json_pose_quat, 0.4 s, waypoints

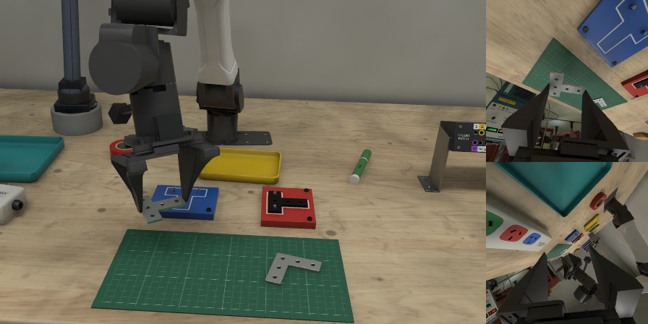R 275 -88 929, -3 83 -56, -81 30 50, 75. L 420 216 892, 28 14 -95, -40 92 2, 59. Camera 998 285 1231, -89 6 -44, 5 100 2
{"right": {"position": [0.275, -0.088, 0.929], "rotation": [0.201, -0.412, 0.782, 0.423], "gripper": 0.075}, "left": {"position": [0.420, 0.216, 0.892], "rotation": [0.155, -0.200, 0.967, 0.040], "gripper": 0.059}}

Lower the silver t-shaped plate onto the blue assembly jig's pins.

{"left": {"position": [0.394, 0.222, 0.901], "rotation": [0.156, 0.024, 0.987, -0.003], "gripper": 0.054}}
